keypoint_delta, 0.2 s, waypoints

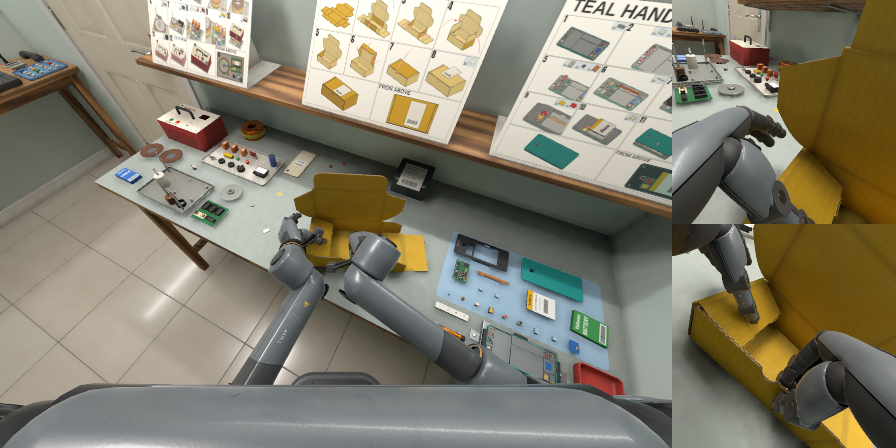R 55 620 322, 1 100 -5, -7 5 100, 0, tips 17 38 123, 24 52 124, 6 50 122, -13 48 119. L -78 609 417, 45 72 52, 73 3 -68, 96, tips 17 9 122, 29 -105 123, 6 -107 125, -18 -107 121. Base. Head 0 54. Camera 1470, 0 81 58, 100 0 0

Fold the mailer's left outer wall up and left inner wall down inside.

R501516500501499496501500496t500499500i500501500m500501500r500501500 L502502500482500517519501483t500482502i498516502m500511500r501512500
